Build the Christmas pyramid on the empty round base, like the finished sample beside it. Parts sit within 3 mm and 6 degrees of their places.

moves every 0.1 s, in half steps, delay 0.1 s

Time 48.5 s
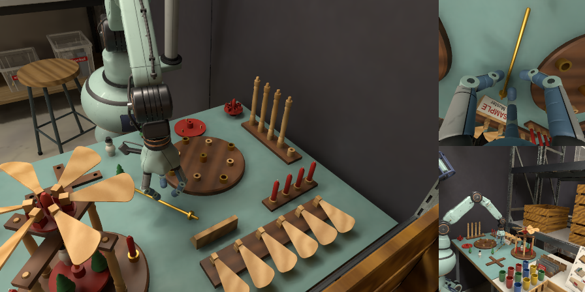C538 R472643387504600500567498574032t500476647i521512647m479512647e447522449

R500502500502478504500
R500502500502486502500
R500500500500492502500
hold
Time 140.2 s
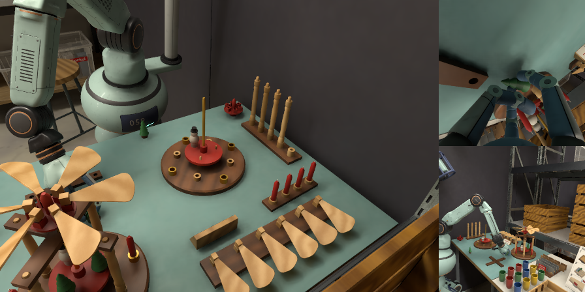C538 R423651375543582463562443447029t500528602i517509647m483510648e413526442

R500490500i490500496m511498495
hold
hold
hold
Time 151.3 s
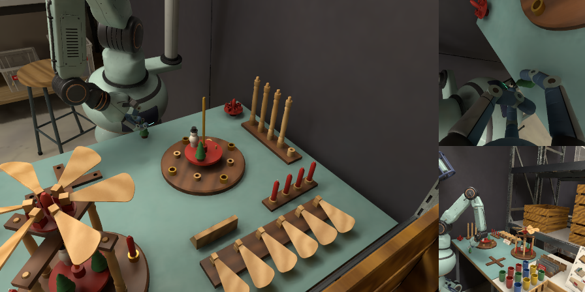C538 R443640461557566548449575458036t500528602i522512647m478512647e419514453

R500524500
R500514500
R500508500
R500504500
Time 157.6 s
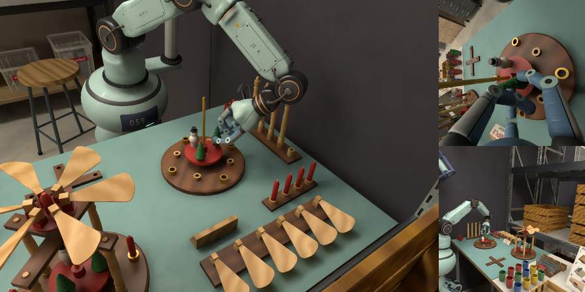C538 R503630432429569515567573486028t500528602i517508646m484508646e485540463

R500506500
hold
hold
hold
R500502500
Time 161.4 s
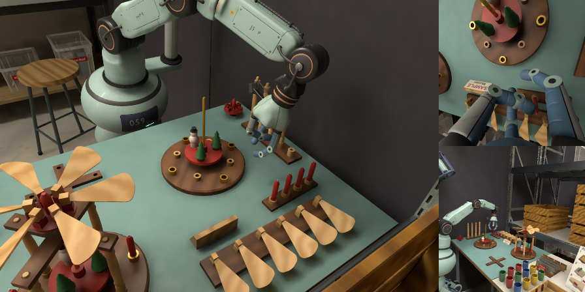C538 R528622407469595507594530512036t500529602i522513647m479512647e482543457

R542510445496478466500
R535508454496482472500
R528510464497486478500
R520510475497490484500
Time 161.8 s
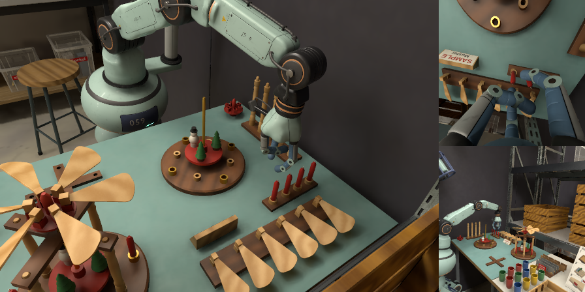C538 R538624395493600502596506527036t500528602i522513647m479512647e480546452

R513512485497494490500
R506514492
R502516496
R500512500
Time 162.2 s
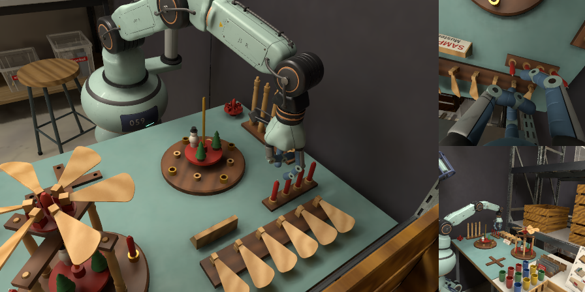C538 R541626391501600500595499532036t500529602i522513647m479512647e480548451

R500506500
hold
hold
hold
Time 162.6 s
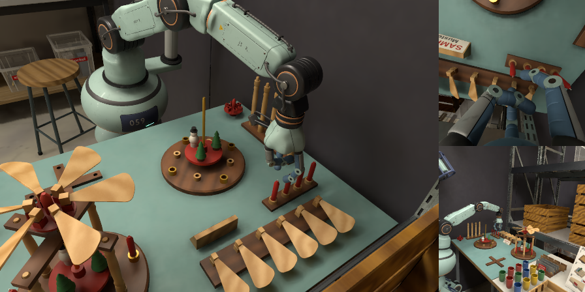C538 R541628391501600500595499532036t500529602i522513647m479512647e480548450

Rt500471535i497498500m503498500
Rt500458542
Rt500461535i497498500
Rt500472516
Rt500485506
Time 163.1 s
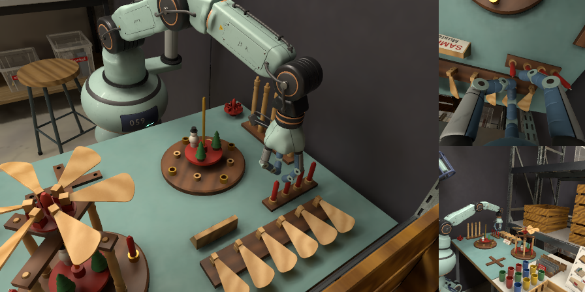C538 R541628391501600500595499532017t500494641i519511647m481511647e480548450

hold
hold
hold
R502506500
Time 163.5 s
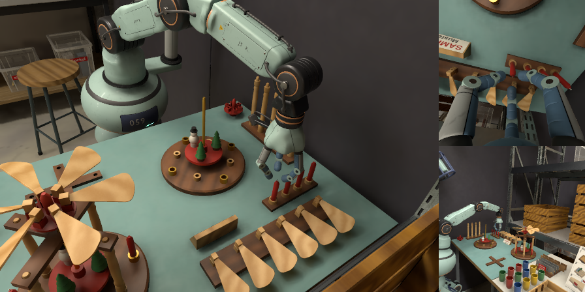C538 R541628391501600500595499532026t500479647i518510647m482511647e480548450

R506518500502500500500
R506534500
R504552500
R502556500
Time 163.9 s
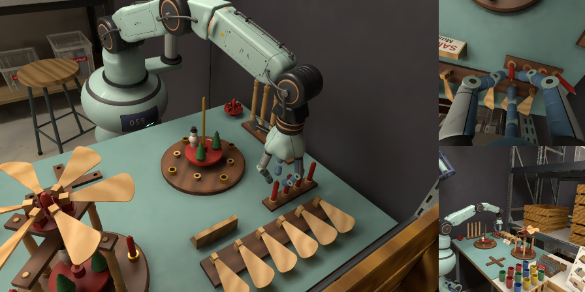C538 R542633391501600501595499532026t500479647i518510647m482511647e481551450

R500544502
R500524500
hold
hold
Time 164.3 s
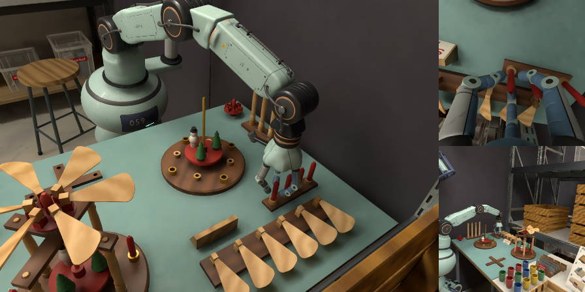C538 R542641391501600501595499532026t500479647i518510647m482511647e482554449

hold
hold
Rt500509500i492495500m508495500
hold
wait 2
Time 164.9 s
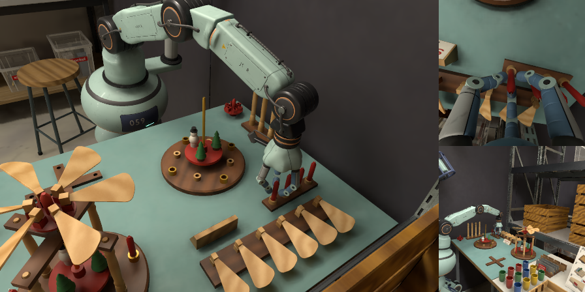C538 R542641391501600501595499532015t500485647i514508647m486508647e482555449

Rt500503499i497499499m503498499
Rt500504499i495498498m505498498
Rt500505498i493498497m507497497
Rt500506498i492497497m508497496
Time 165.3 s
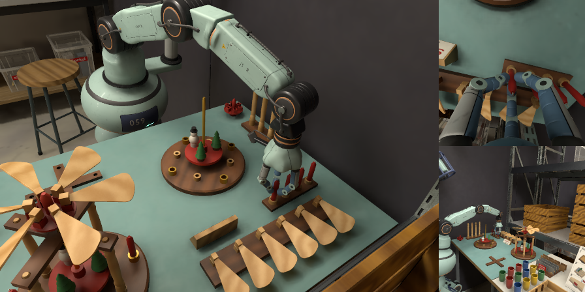C538 R542641391501600501595499532010t500487647i512507647m488507647e482555449

Rt500506497i491496496m509496495
Ri490495495m510495494
hold
hold
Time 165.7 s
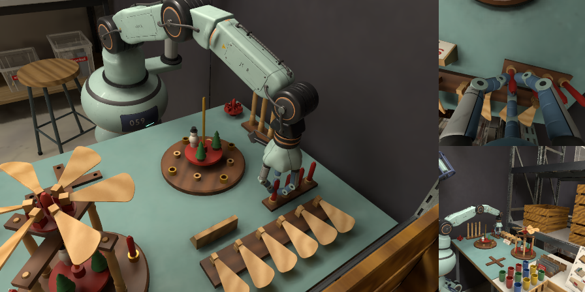C538 R542641391501600501595499532009t500488647i511507647m489507647e482555449

R500488500
R500474500
R496468500
R486468499
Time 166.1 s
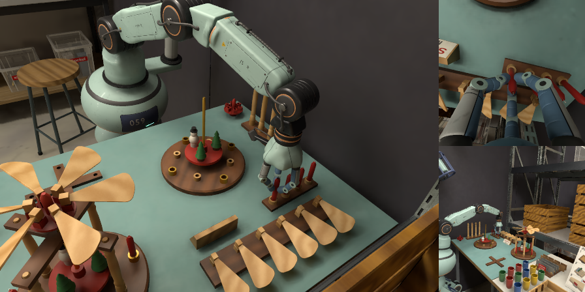C538 R542638391501600501595499532009t500488647i511507647m489507647e482553449

R458476497
R426484495500498500500
R396488493
R378490494
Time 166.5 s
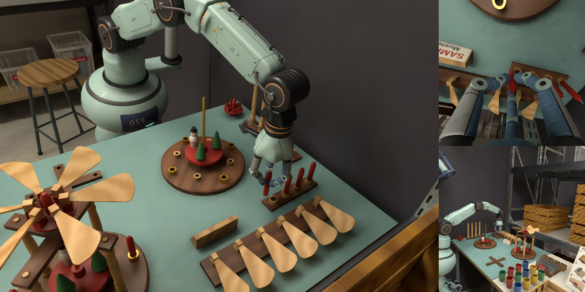C538 R534633390501600501595499532009t500488647i511507647m489507647e476543450

R371492504
R371492518502498500500
R377492536
R382494555
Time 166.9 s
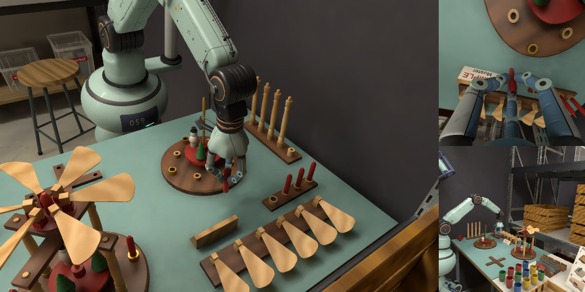C538 R507631391502600501594498533009t500488647i511507647m489507647e461526453

R393494567500498502500
R403496572
R422498565
R441500552
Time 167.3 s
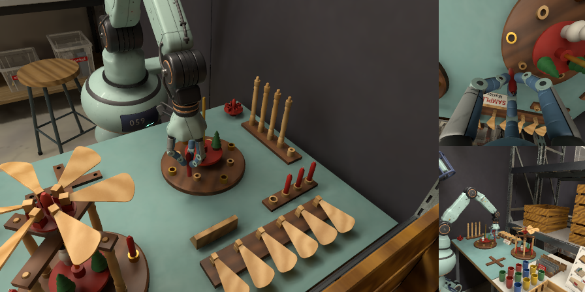C538 R483630404502600500594498534009t500488647i511507647m489507647e449512463

R458506537
R472512524
R487516511
R498516504
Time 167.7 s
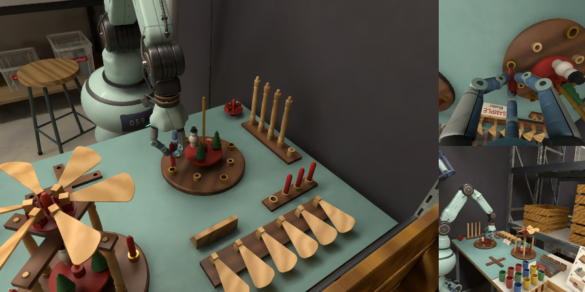C538 R473631413501600500594499534009t500488647i511507647m489507647e444507468

R500512500
R500506500
R500502500
hold
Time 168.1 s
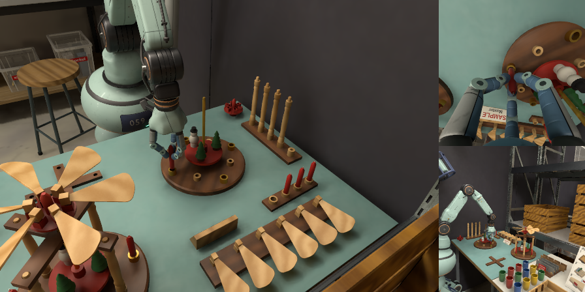C538 R472634413501600501594499534009t500488647i511507647m489507647e445508467

hold
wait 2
R500500498502500498500
R500502494504500496500
R500504494504498496500
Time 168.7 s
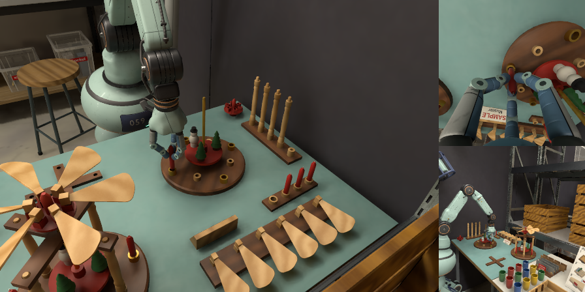C538 R472634413502600502594498534009t500488647i511507647m489507647e445508467

R500508496
R500512500
R500512500
R500500500
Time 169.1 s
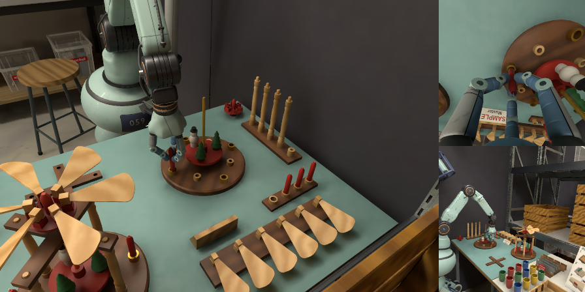C538 R473635412503600503594496535008t500488647i511507647m489507646e445509465

Rt500500499i499499499m501499501
Rt500501500i498498499m501498501
Rm502498501
R500500500i495497498m504497499
Rt500504499i494497497m506497498
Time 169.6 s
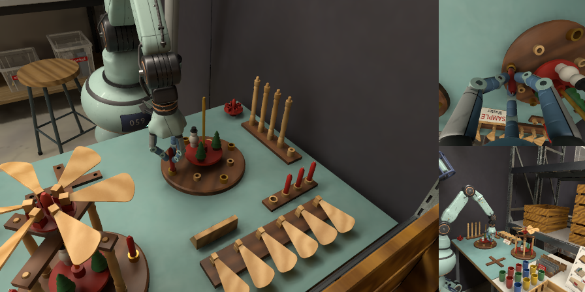C538 R473635412503600503594496535010t500487647i512506647m488506648e445509465

Rt500505498i493497497m506497496
Rt500506497i492496496m507497495
Rt500507496i491496496m506498495
Rt500507496i490495495m506497495
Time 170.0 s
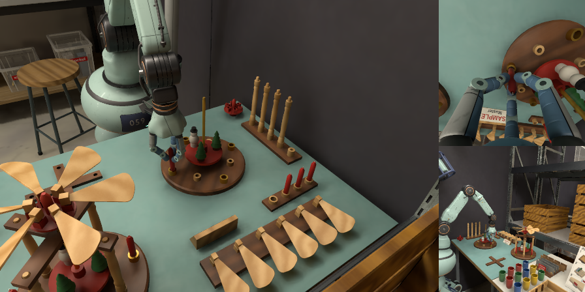C538 R473635412503600503594496535009t500488647i511506647m489506648e445509465

Rt500507495m507496494
Rt500506496i490493494m509495494
hold
hold
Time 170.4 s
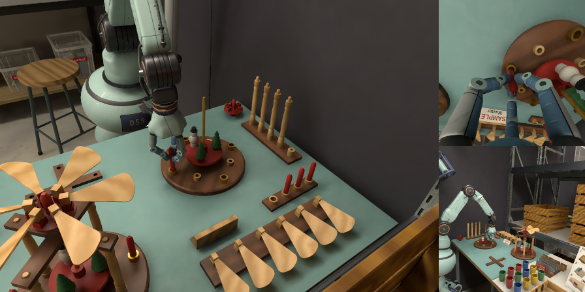C538 R473635412503600503594496535009t500489646i510507647m488507646e445509465

hold
hold
R500496500
R500492500502500502500
R500492500506500504500
